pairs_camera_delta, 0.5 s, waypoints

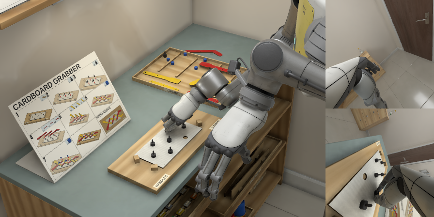R 24 68 1834, -48 49 72, -57 45 -69, 2, tips 16 36 134, 17 63 135, 7 47 78, -11 43 70. L 118 122 995, 4 81 58, 72 -43 55, 104, tips 9 10 133, 25 -112 135, 6 -113 135, -11 -113 131. Base. Camera 1159, -4 -81 -58

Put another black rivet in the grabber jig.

R: position x=-1 y=-1 z=+0 rotation rx=-0.7 ry=+0.5 rz=-0.6 grip=-2 thumb thumb_x=+0 thumb_y=+12 thumb_z=-3 index index_x=+1 index_y=-11 index_z=-4 middle middle_x=+0 middle_y=+0 middle_z=-6 ring ring_x=+0 ring_y=+0 ring_z=-6 | L: position x=+0 y=+0 z=+0 rotation rx=-0.1 ry=+0.0 rz=+0.0 | base forward=+0 left=+0 turn_left=+0.0
